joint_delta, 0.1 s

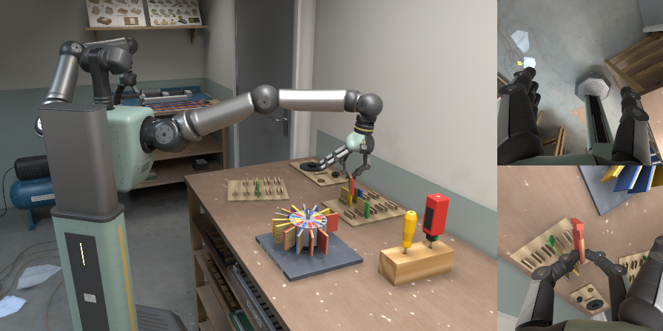R joints -22 119 -69 33 -55 95 -55, 127 -852 182, -2 16 -99, -18 97 16, 3, tips 0 -9 144, 23 104 128, 0 12 147, -23 104 128. L joints 141 12 -143 65 -84 59 -148, 606 235 277, 1 0 -100, 0 -100 0, 126, tips 0 76 145, 23 -74 147, 0 -74 147, -23 -74 147. Torso joints 632. Base. Camera -1155 -841 678, 91 24 -35, 25 -97 -1

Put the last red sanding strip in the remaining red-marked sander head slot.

R574483401480429546615497t500512494i500500500m500485494r500500500 L500499498498500501498500 B500500500
